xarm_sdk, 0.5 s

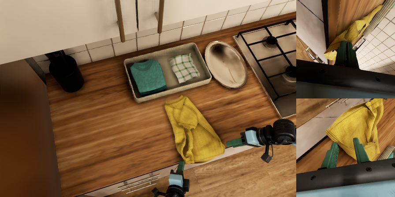R 567 -91 990, 16 60 -78, 18 76 62, 34. L 553 137 955, 71 -51 -48, 57 2 82, 2. Base. Camera 448 320 1944, 40 -13 -91, -29 -96 1
right.set_servo_cartesian([567.3, -90.8, 990.2, 141.5, 0.5, 166.1])
right.set_gripper_position(265)
left.set_servo_cartesian([552.7, 137.1, 954.9, 120.2, 17.4, 64.3])
left.set_gripper_position(14)
base.move(0.0, 0.0, 0.0)

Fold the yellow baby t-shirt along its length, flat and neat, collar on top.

right.set_servo_cartesian([559.9, -116.4, 981.0, 139.1, 0.3, 161.8])
left.set_servo_cartesian([552.7, 137.2, 954.7, 120.2, 17.3, 64.3])
left.set_gripper_position(4)
base.move(0.1, 0.0, 0.0)
